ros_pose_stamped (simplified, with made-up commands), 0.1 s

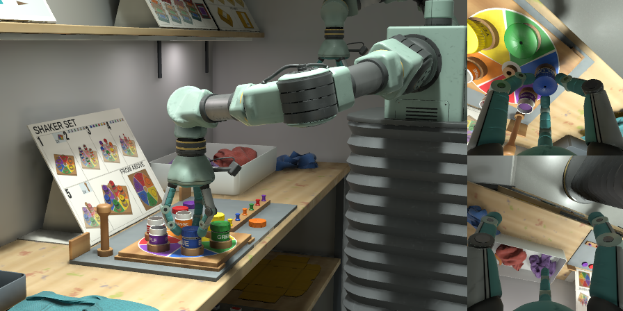R 408 -324 306, 0 0 -100, 0 100 0, 142, tips 0 -82 147, 71 41 147, -71 41 147. L 370 521 79, 0 0 -100, -97 25 0, 39, tips 0 27 147, 23 -14 147, -24 -14 147. Base. Camera -368 1642 447, 49 -86 -16, -87 -50 0
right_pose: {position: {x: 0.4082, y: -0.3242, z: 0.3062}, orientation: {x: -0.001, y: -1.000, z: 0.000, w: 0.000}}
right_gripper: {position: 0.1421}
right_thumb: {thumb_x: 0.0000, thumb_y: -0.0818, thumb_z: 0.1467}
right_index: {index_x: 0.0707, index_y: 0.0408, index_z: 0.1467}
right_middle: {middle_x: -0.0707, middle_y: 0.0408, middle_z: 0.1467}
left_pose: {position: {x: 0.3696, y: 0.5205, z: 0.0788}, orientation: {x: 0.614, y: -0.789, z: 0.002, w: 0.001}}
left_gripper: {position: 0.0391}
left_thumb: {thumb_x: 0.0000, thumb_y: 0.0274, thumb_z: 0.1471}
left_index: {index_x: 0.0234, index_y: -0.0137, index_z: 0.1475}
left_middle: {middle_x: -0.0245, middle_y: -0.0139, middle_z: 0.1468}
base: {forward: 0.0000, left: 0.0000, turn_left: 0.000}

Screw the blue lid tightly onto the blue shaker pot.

right_pose: {position: {x: 0.4085, y: -0.3244, z: 0.3061}, orientation: {x: -0.001, y: -1.000, z: -0.001, w: 0.001}}
left_pose: {position: {x: 0.3690, y: 0.5203, z: 0.0768}, orientation: {x: 0.587, y: -0.810, z: 0.001, w: 0.002}}
left_gripper: {position: 0.0225}
left_thumb: {thumb_x: 0.0000, thumb_y: 0.0175, thumb_z: 0.1431}
left_index: {index_x: 0.0106, index_y: -0.0063, index_z: 0.1409}
left_middle: {middle_x: -0.0124, middle_y: -0.0074, middle_z: 0.1413}
base: {forward: -0.0001, left: 0.0000, turn_left: 0.000}
